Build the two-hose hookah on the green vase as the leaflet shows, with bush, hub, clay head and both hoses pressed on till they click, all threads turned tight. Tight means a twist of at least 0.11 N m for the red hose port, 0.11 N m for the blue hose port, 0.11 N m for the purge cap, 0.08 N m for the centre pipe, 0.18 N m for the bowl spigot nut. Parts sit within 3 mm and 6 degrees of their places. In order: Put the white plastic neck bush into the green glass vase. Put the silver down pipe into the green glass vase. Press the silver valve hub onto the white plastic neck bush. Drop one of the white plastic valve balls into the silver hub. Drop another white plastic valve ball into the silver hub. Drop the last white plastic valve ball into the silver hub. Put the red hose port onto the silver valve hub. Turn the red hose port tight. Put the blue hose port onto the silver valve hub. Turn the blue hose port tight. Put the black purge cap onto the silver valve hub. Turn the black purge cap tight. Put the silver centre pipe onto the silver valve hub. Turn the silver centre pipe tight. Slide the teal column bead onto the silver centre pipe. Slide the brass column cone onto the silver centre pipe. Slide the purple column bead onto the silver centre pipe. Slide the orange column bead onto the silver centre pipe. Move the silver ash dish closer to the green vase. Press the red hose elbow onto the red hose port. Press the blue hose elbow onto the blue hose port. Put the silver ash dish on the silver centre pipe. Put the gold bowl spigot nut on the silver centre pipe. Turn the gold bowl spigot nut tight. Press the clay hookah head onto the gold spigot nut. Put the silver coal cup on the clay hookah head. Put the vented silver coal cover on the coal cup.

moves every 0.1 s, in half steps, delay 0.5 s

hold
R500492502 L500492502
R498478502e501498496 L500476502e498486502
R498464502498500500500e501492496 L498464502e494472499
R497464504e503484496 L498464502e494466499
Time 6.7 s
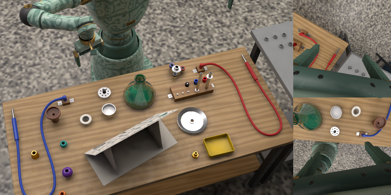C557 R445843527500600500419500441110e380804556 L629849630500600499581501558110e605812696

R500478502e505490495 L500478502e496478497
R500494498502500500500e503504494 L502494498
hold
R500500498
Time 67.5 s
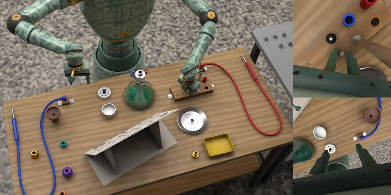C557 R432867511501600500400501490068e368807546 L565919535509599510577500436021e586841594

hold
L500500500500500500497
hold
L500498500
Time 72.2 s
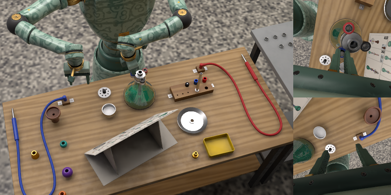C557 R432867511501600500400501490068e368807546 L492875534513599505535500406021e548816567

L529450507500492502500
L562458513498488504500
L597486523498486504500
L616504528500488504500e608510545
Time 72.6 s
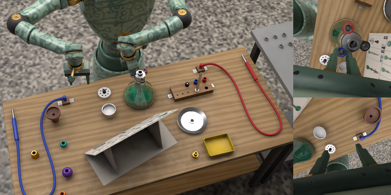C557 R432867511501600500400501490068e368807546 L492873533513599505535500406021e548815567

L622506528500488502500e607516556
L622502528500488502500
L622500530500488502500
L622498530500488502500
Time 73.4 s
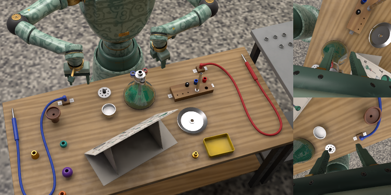C557 R432867511501600500400501490068e368807546 L532866542508600504551500414040e585811586

L616528526500486502500
L604552524498484502500
L587578522496482502500
L562598515496484502500
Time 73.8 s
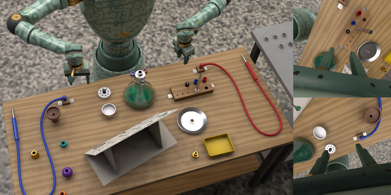C557 R432867511501600500400501490068e368807546 L559866548505600503559500419040e600813605

L539614509496486500500
L519614504498486500500
L504604502498488500500
L498582500496492500500
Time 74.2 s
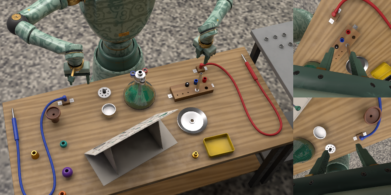C557 R432867511501600500400501490068e368807546 L582877553502600502569501427040e606820620

L498554500496496500500
L498528500498498500500
hold
L498502500
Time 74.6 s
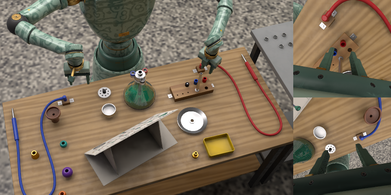C557 R432867511501600500400501490068e368807546 L588901554500600502576501435040e605830622

hold
hold
L500506498
L502516496
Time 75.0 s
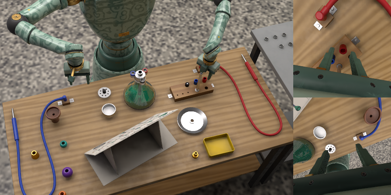C557 R432867511501600500400501490068e368807546 L588909554500600500577500436040e605834622

L502522496
L500520498
L498514500
L500508500
hold
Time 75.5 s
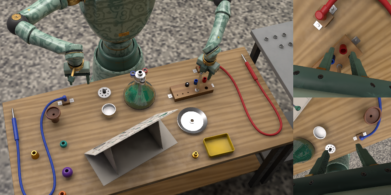C557 R432867511501600500400501490068e368807546 L588911554500600500577500436040e604835621

L500500500498500500494
hold
L500498502500500500494
hold
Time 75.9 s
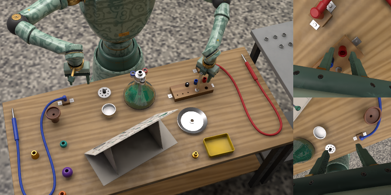C557 R432867511501600500400501490068e368807546 L588915553500600500577500436040e603836620

L500500500500500500494
hold
L500498500500500500494
hold
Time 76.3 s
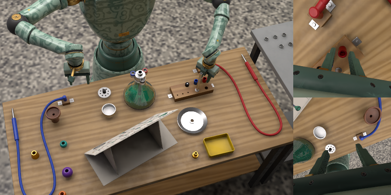C557 R432867511501600500400501490068e368807546 L588915553500600500577500436029e603836620

L500496502500500500494
L500488502
L500472500
L498448500
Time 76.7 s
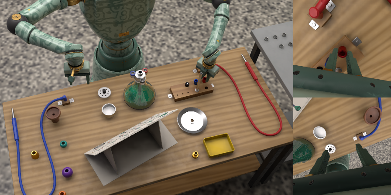C557 R432867511501600500400501490068e368807546 L588915553500600500577500436021e603836620

L498424500
L500400500
L498386502
L498378502
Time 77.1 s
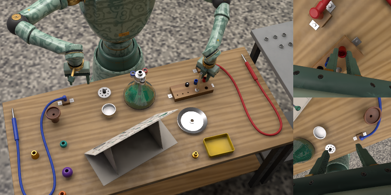C557 R432867511501600500400501490068e368807546 L588913553500600500577500436020e604835621

L498376500502498500504
L498376500
L490378499500496500500
L473382495500486500500
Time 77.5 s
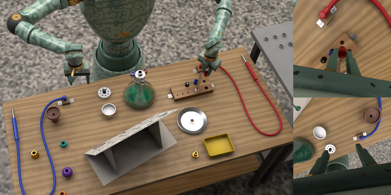C557 R432867511501600500400501490068e368807546 L588894553500600499577500436020e606827623

L455388491502476500500
L430404486502464500500
L407424483500454500500
L393450481500446500500
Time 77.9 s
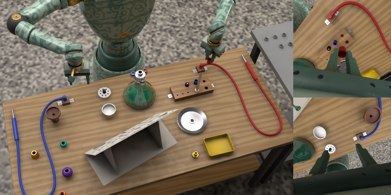C557 R432867511501600500400501490068e368807546 L588867553500600499578499437020e607816623

L383470480500440502500
L381486480498440502500
L381494478498438502500
L379498478498438502500
